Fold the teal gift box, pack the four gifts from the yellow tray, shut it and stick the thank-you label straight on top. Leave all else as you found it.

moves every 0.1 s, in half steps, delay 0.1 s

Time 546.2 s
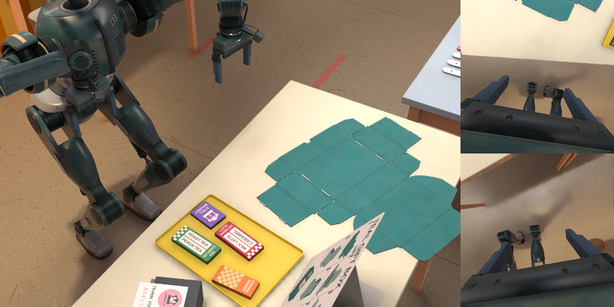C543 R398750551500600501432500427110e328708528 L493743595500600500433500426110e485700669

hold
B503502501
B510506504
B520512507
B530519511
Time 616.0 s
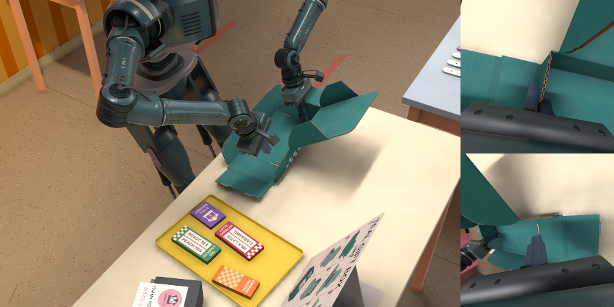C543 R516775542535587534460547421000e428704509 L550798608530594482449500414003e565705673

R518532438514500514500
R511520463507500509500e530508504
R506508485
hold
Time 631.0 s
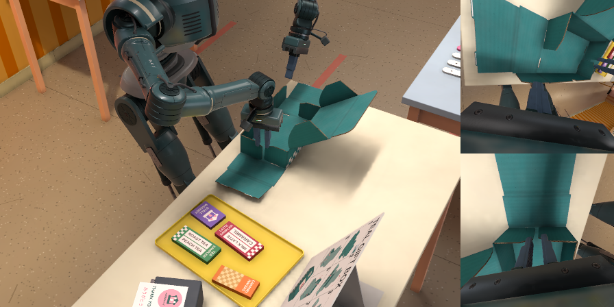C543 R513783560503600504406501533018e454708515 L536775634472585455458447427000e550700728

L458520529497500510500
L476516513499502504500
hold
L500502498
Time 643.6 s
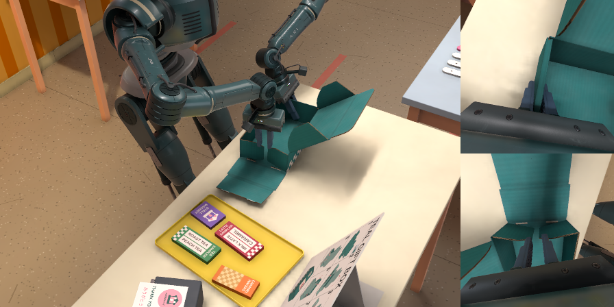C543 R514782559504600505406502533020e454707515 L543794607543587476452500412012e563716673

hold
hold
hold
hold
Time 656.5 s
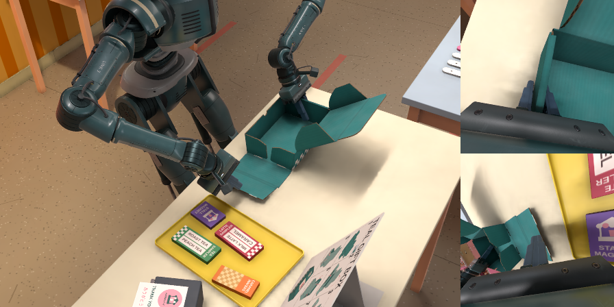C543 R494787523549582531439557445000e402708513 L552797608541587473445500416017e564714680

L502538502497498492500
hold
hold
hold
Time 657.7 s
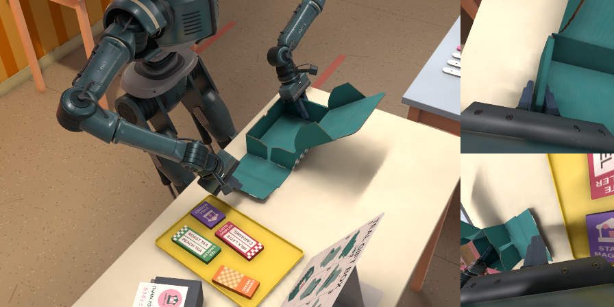C543 R495787523548582532439557445000e402708513 L552795608543586473446501416017e564713680

hold
R501522496497502508500 L500500500500500498483
R499540494496502518500
R499550492495502522500
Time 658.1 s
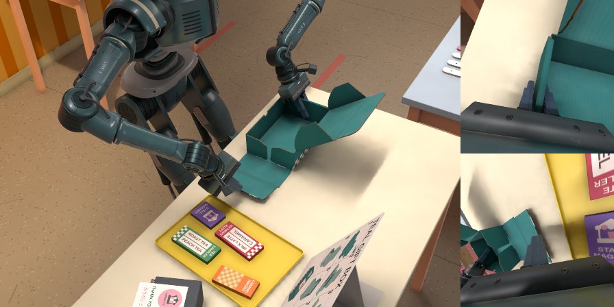C543 R495789523546584530437554445000e403708513 L552795608544586473446501416011e564713680

R499546492495502520500
R501536496496502512500
R502524502497500506500 L500502500
R505514509 L500506500
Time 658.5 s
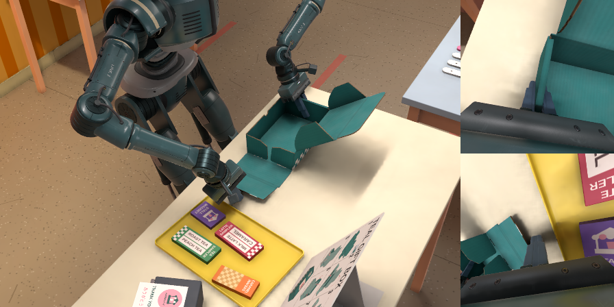C543 R495798521536589528430546444000e410711511 L552795608544586473446501416009e564713680

R510506517 L500512498
R515504524503498494500 L500512498500500500500
R517500524506498487500
R515494522507496479500
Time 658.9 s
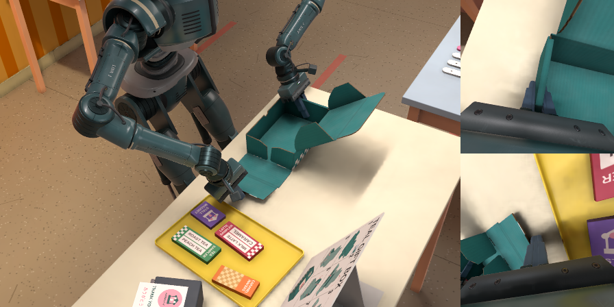C543 R496798524537588528432547444000e412712511 L552795608544586473446501416009e564713680

R515490524507496475500
R514490520506496483500
hold
hold
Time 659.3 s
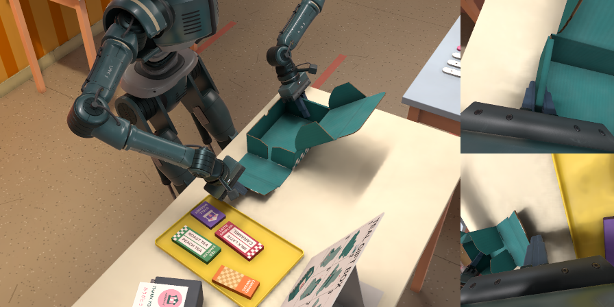C543 R498796527548582532440557444000e408713512 L552795608544586472446501416009e564713680

L498512500
hold
hold
R507482511498500498500
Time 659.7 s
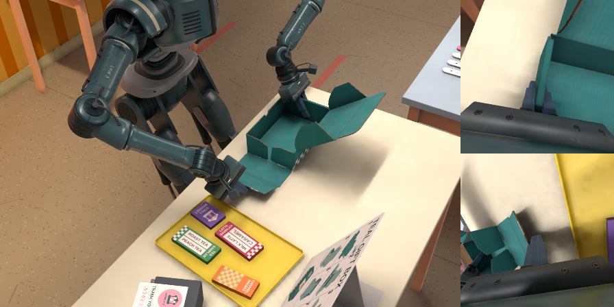C543 R498796527548582532440557444000e408713512 L552795608544585472446501416009e564713680

R514464520497500496500
R520454531495500495500
R524454533493498495500
R524454533489498494500
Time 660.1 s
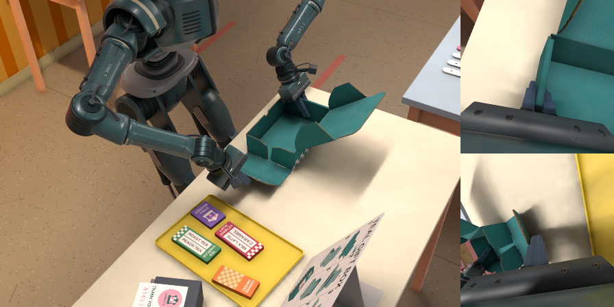C543 R501789532550581530441557442000e407711512 L552795608544585472446501416009e564713680

R524456533486498496500
R523458537480494497500
R527460542476492497520e529490494
R527466542472492498500e541494493
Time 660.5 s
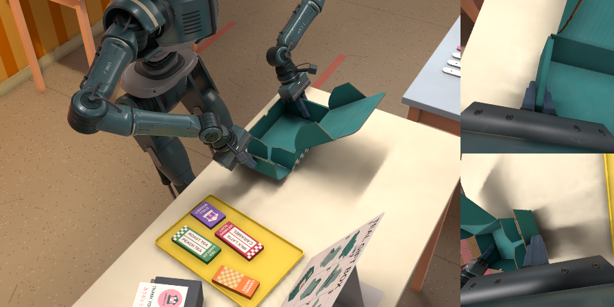C543 R506780538551583521444550434000e409709511 L552795608544585472445501416009e564713680

R529474542470492498540e551498493
R531486544466490500500
R535494545464490501540
R534502547465492504534
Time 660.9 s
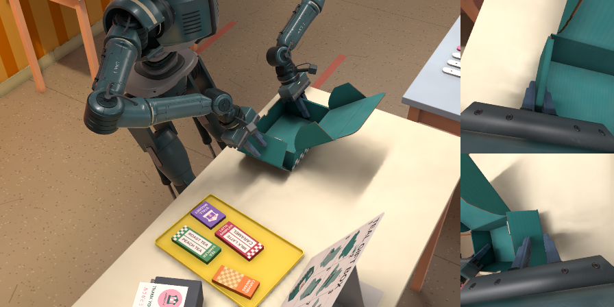C543 R511775547551586504449534421030e419708510 L552795608544585472445501416009e564713680

R534508547467494506500
R531518544471498506500
R527526542475502505505
R522538535479506505500
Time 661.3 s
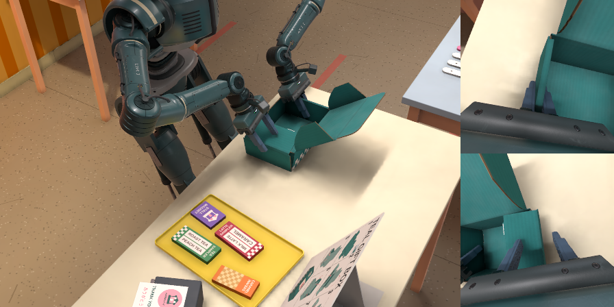C543 R518776556548586486450513414060e439712511 L552795608544586472445501416009e564713680

R515548528485508508482
R508554517489508509500
R505554507491506507500
R502552496489506507500
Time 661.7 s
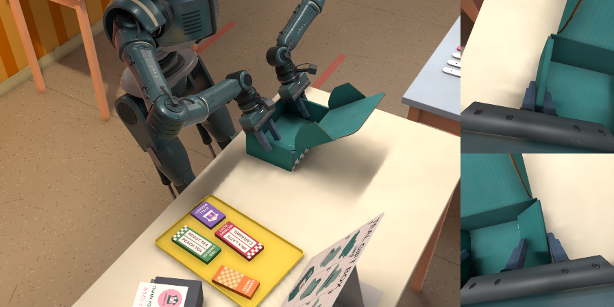C543 R521785561544586474445502416042e454719517 L552795608544586472445501416009e564713680

R503548492489508509489
R500538488495504505500
R497530492504498499490
R495522489506496497490
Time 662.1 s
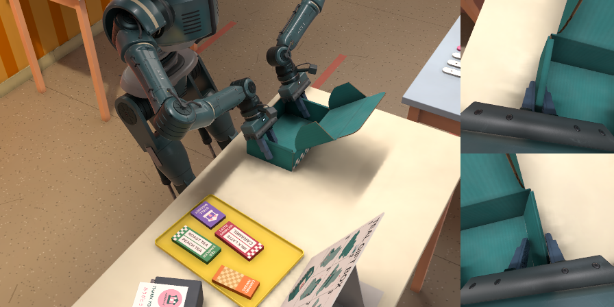C543 R521793559540586468443496418030e458723520 L552795608544585472446501416009e564713680

R495512489506496497479
R496508487
R497504492500500500500
R502500500
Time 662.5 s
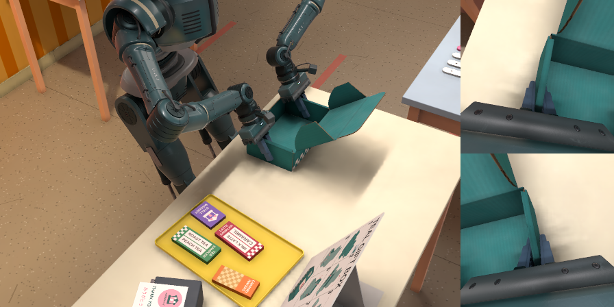C543 R520794558541587472444499417010e454723518 L552795608544585472446501416009e564713680

R504498501
hold
hold
hold
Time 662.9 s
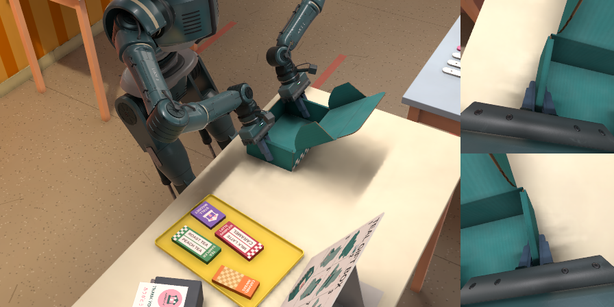C543 R520794557541587471444499417009e453723518 L552795608544585472446501416009e564713680

hold
R502510500
R502520500
R502530500
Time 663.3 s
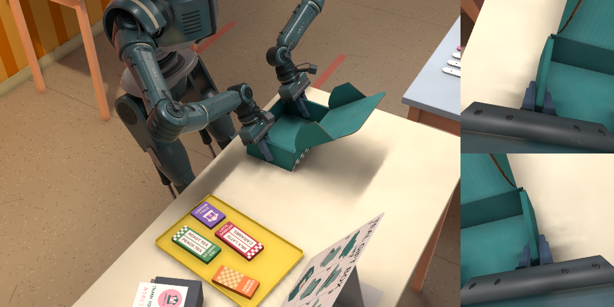C543 R520794557542586471444499417009e453723518 L552795608544585472446501416009e564713680

R502538500
R502542500
R502544500
R502542498
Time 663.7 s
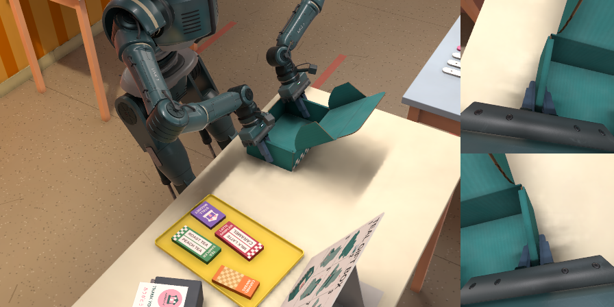C543 R520796557541587471444499417010e454724518 L552795608544585472446501416009e564713680

R502542498500498498507
hold
hold
hold
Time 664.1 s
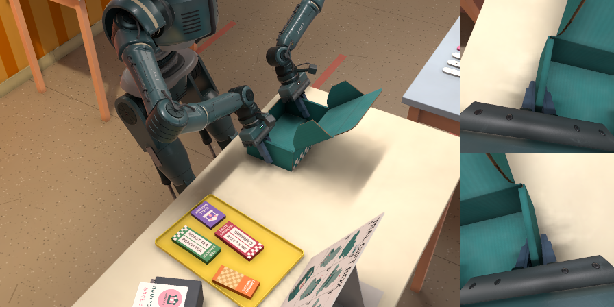C543 R520796558540588474445500416017e453723518 L552795608544585472446501416009e564713680

hold
R503538494493502493500
hold
hold
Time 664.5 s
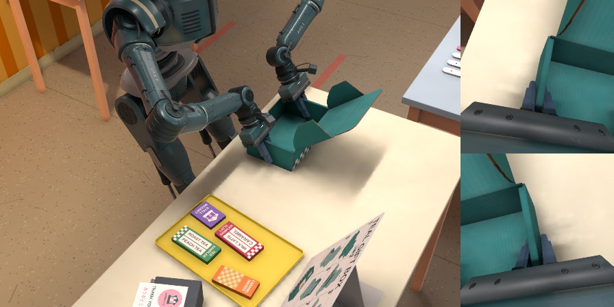C543 R520796558540588475445501416017e453723518 L552795608544585472446501416009e564714680

R503536492
R503524492
R503512492
R503500492
R503490494
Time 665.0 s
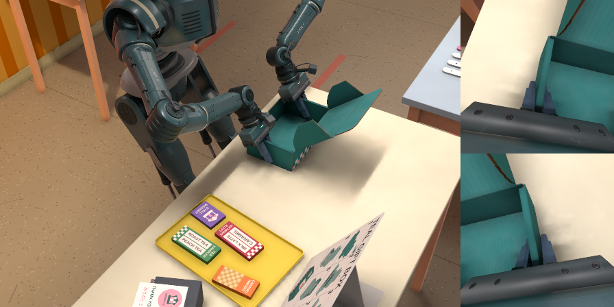C543 R520796558540588474445500416017e453723518 L552795608544585472446501416009e564714680

R503490494
hold
R502498498
hold
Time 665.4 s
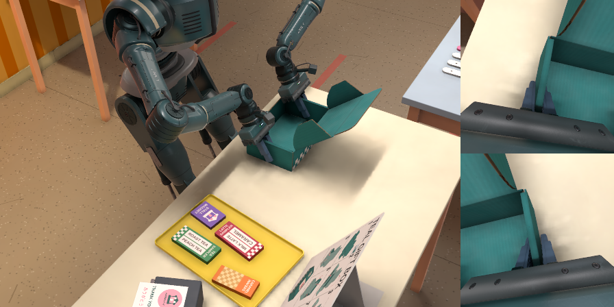C543 R520794557542586472444500417017e453723518 L552795608544585472446501416009e564714680

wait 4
R502502500
hold
hold
R500500500
R500486500500500500517
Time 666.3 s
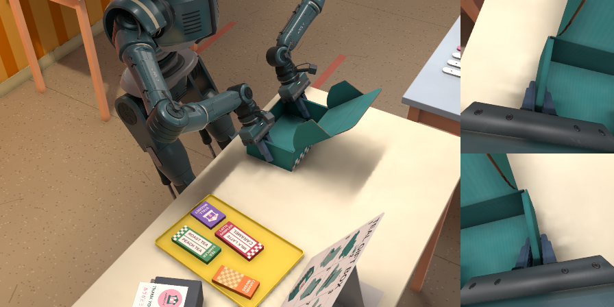C543 R520794558542586472444500417017e453723518 L552795608544585472446501416009e564713680

R502462500
R502440500
R500426498e500454488
R494424497503500504500
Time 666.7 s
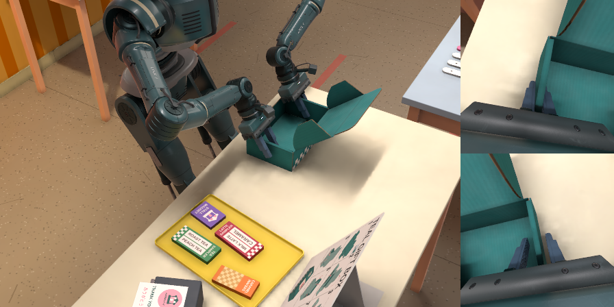C543 R520787558542586472445500417034e453720517 L552795608544585472446501416009e564713680

R482432498509500511500
R470448498512500518500
R462462499514500520500
R468476498510500517500
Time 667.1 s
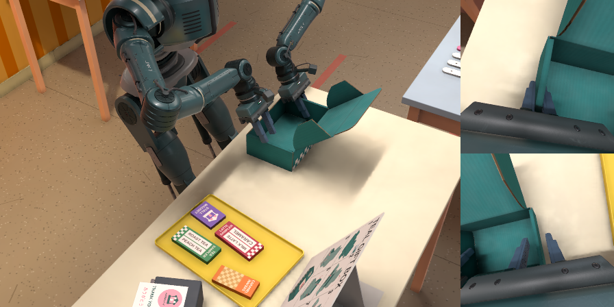C543 R516773558537590476445501417034e450710514 L552795608544585472446501416009e564713680

R484490498
R496500499501500504500
hold
R502502500
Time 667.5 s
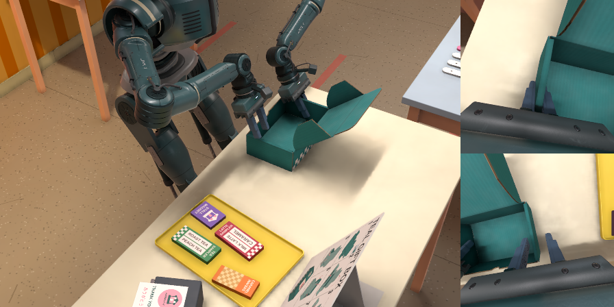C543 R512769558529594481445500417034e448707513 L552795608544585472446501416009e564713680

B500499500
B501494500
B503488500
B504481501
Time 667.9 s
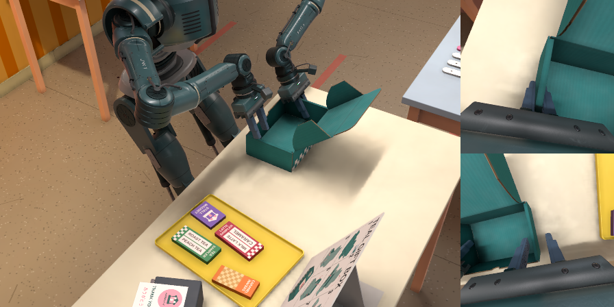C543 R512769557529594480445500417034e448707512 L551795607544585472446501416009e564713679

B505476501
B506471501
B507467500
B508465500
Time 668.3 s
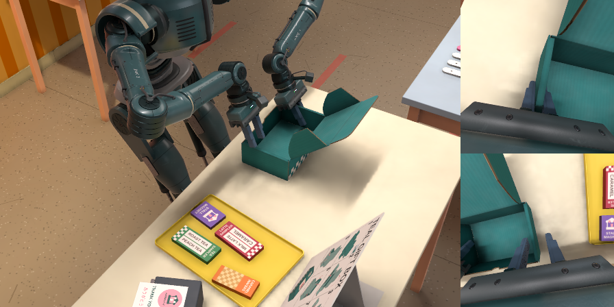C543 R508769547529594481445500417034e445707503 L548795597543586473446501416009e560713671

B508464501
B508464501
B507465501
B507467500
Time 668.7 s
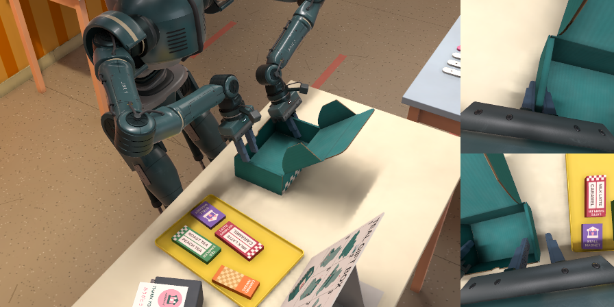C543 R503769532529594481445500417034e439707489 L542795583543586473446501416009e555714656

B506470500
B505475500
B504481501
B503487501
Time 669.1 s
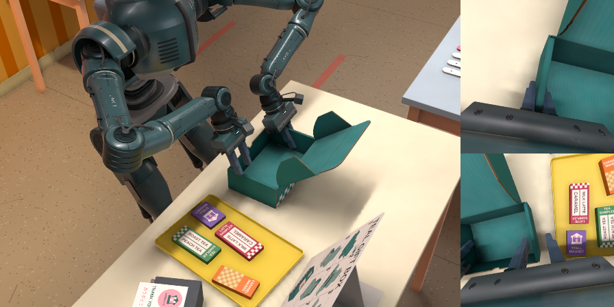C543 R498769521529594481445500416034e435707476 L538795571543586473446501416009e550714644

B502493500
hold
hold
R501500496502500502538 L500500500500500500525
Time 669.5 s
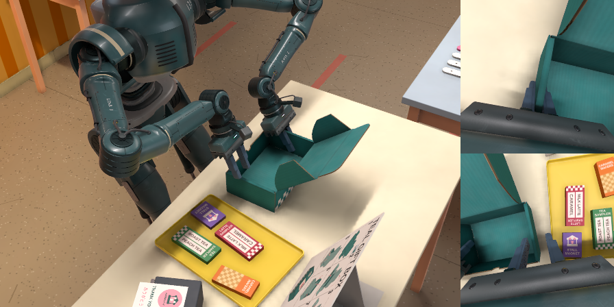C543 R497769518529594481445500416034e433707473 L537795569543586473446501416009e549714641

R497504473505504507500
R495506445510510513500
R491508426516514520500
R492508418517516522500 L500496500
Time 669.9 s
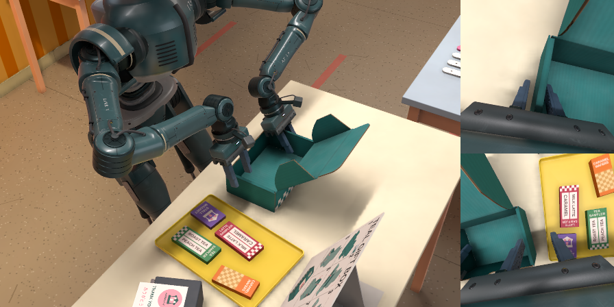C543 R497770511522596485441501419057e430707472 L537795569543586473446501416034e549714641

R493510416517516522500 L502468500
R495514417516514520500 L504436499500500502500
R494532421512510518500 L504416499e506446515
R495550429508508513500 L504414499500502502540e504440515
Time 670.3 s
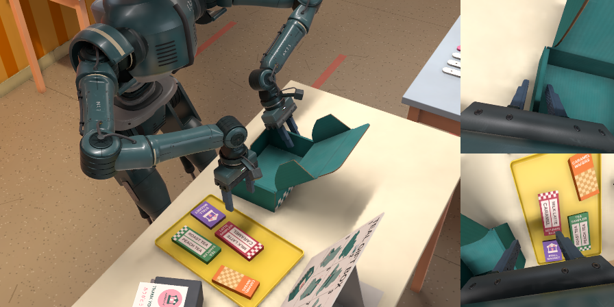C543 R495773494506600496433501426072e424706470 L537786569543586473446500416034e549710642

R498554441505506509500 L506426497498514502540e503448527
R499546458503504504500 L509446495496526501540e498462544
R499528478 L508472497496534501540
R499510492 L508490497496536501540
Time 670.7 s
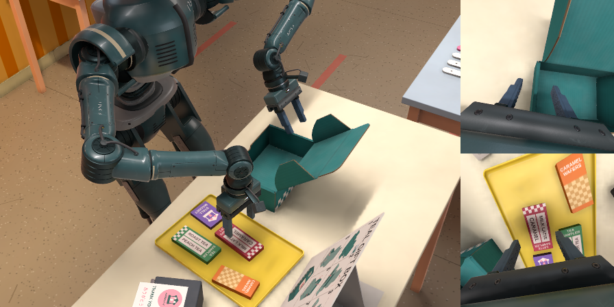C543 R495783483500600500430500428072e424709471 L539773568538586466436498423062e550699649

L508500497494538503537
L508502499494538503500
L508500499494538501500
L508500499494538501500
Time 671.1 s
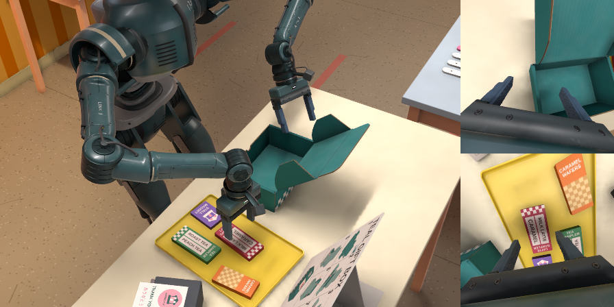C543 R495783482500600500430500428072e423710471 L540772568525585454418494443098e548698659

L506502499494538503500
L506502499496538503500e494480517
L506502501496540501500
L506500501496540501500e494494513
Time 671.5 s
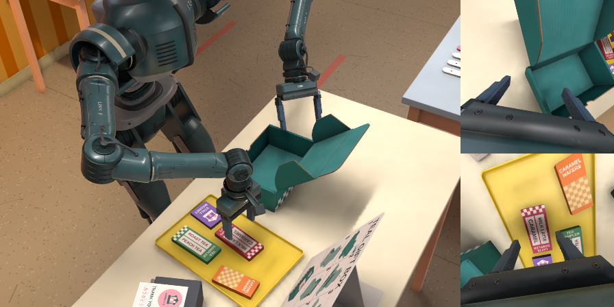C543 R495783482500600500430500428072e423710471 L542772568510583445406490468104e547695665

L506500501494538501500
L506500501494538501500e496520516
L506500503494538501500
L505502505494540503500
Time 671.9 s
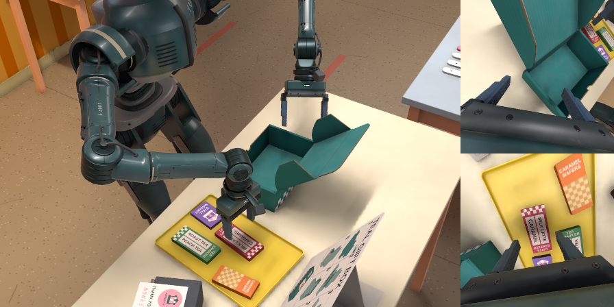C543 R495783482500600500430500428072e423710471 L543772568494581441401489495104e546695668

L506500503494540503500
L506500501494540501500
L504500502494540501500
L505500505494540501500
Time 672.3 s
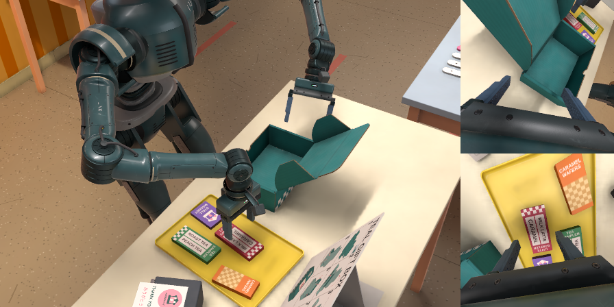C543 R495783482500600500430500428072e423710471 L545772568476578442404487523104e546701669

L505500505494538503500
L505500505494538503500
L507500505494538501500
L507500505494536501500e508508471
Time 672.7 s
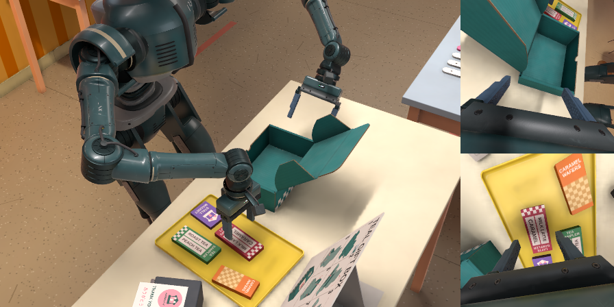C543 R495783482500600500430500428072e423710471 L546772569459575448414487549104e546706667

L504500502496522499500e504504482
hold
hold
L502500500500500500500
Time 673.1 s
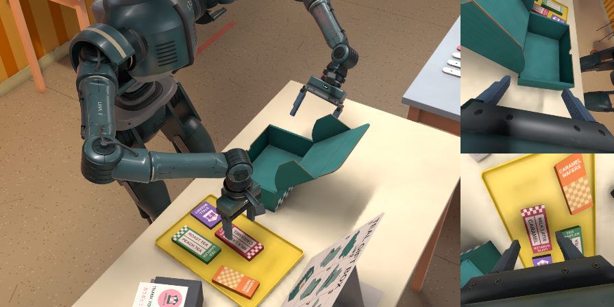C543 R495783482500600500430500428072e423710471 L547772570452573452421488561104e547708663

L502500500
hold
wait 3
R500498500 L498500498
hold
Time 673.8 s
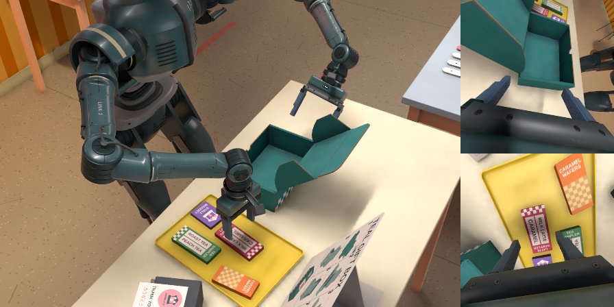C543 R495783482500600500430500428072e423710471 L547772570452573452421488561104e547708663

hold
hold
R498524500
R498546502
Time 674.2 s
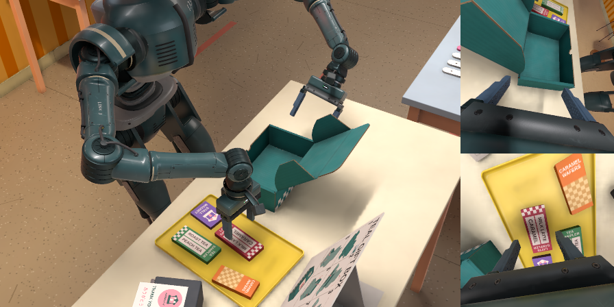C543 R495783482500600500430500428072e423710471 L547772570452573452421488561104e547708663

R496556501
R498550502502500500500
R498544502
R500534502
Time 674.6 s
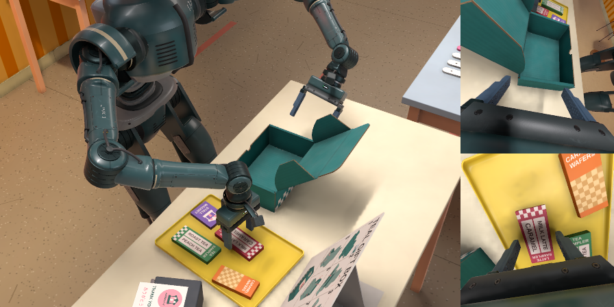C543 R494794483500600500430500428072e425714472 L547772570452573452421488561104e547708663

R500518500
hold
hold
R500500500500500500497
hold
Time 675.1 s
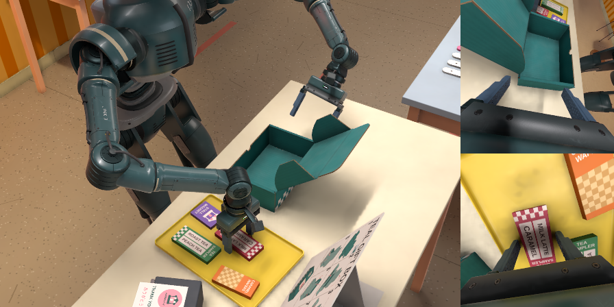C543 R494797483500600500430500428072e425716472 L547772570452573452421488561104e547708663

R500500500500500500497
R500500500500500500497
R500500500500500500497
R500500500500500500497
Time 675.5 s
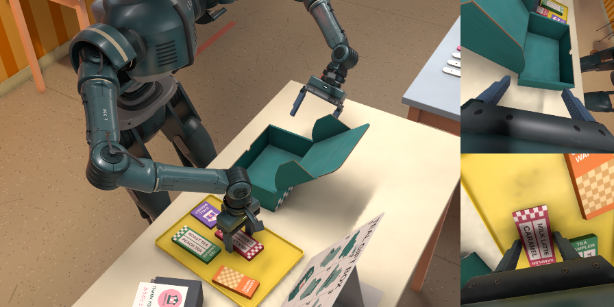C543 R494797483500600500430500428066e425716472 L547772570452573452421488561104e547708663

R500500500500500500497
R500500500500500500497
R500500500500500500497
R500500500500500500497
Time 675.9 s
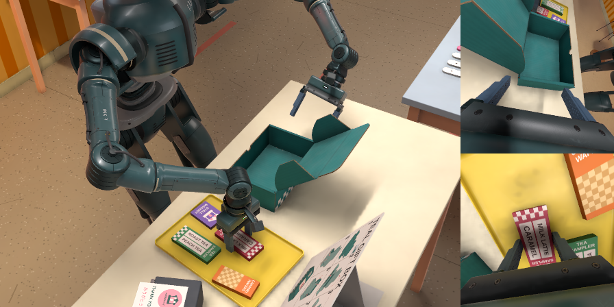C543 R494797483500600500430500428060e425716472 L547772570452573452421488561104e547708663

R500500500500500500497
R500500500500500500497
R500500500500500500497
hold
R500484500500500500497
R500458500500500500497
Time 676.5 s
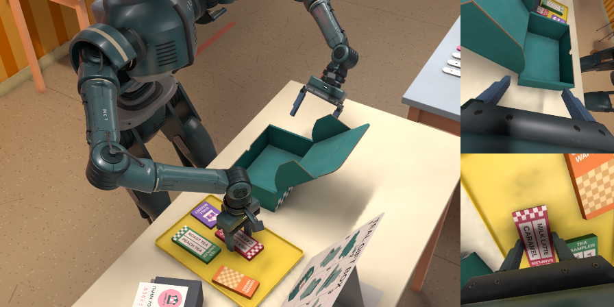C543 R494797483500600500430500428055e425716472 L547772570452573452421488561104e547708663

R500436500
R500430498500502500497
R500448498
R500474500500500500500
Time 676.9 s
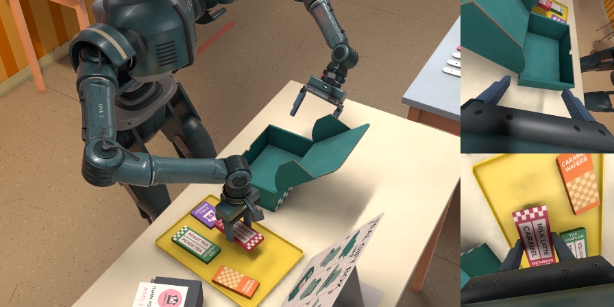C543 R494786483500600500430500429055e423711471 L547772570452573452421488561104e547708663

hold
hold
hold
R502482518500514500500
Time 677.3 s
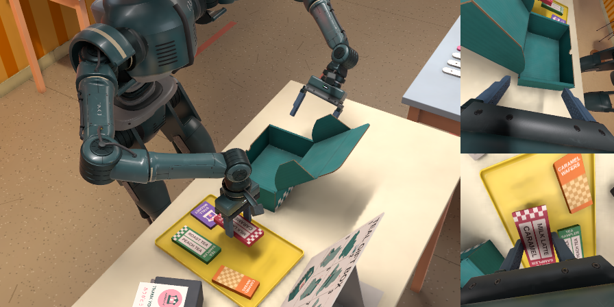C543 R494783483500600500430500429055e423710471 L547772570452573452421488561104e547708663

R501462536500530500500e506482499
R502450549500536500500
R502454551500538500500
R501464555500538500500
